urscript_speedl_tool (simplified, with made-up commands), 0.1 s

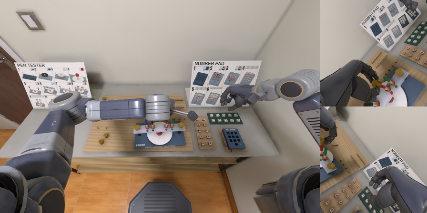R 293 415 330, 0 100 0, -38 0 93, 18, tips 15 30 124, 24 64 125, 6 63 126, -10 41 66, -22 39 59. L 35 469 312, -2 100 2, -27 1 -96, 15, tips 15 -31 124, 24 -61 125, 6 -61 125, -11 -43 56, -22 -42 51. Base. Head 0 52. Camera 675, 0 79 62, 100 0 0

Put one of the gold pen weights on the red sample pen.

right: speedl(in_tool([0.000, 0.000, 0.000, 0.00, 0.00, 0.00]), a=5)
right: rq_move(208)
right: set_thumb([0.000, 0.000, 0.000])
right: set_index([0.000, 0.000, 0.000])
right: set_middle([0.000, 0.000, 0.000])
right: set_ring([0.000, 0.000, 0.000])
right: set_little([0.000, 0.000, 0.000])
left: speedl(in_tool([0.001, 0.009, 0.025, 0.00, 0.00, 0.00]), a=5)
left: rq_move(254)
left: set_thumb([0.000, 0.000, 0.000])
left: set_index([0.000, 0.000, 0.000])
left: set_middle([0.000, 0.000, 0.000])
left: set_ring([0.000, 0.000, 0.000])
left: set_little([0.000, 0.000, 0.000])
set_base([0.000, 0.000, 0.00])
set_head([0.00, 0.00])
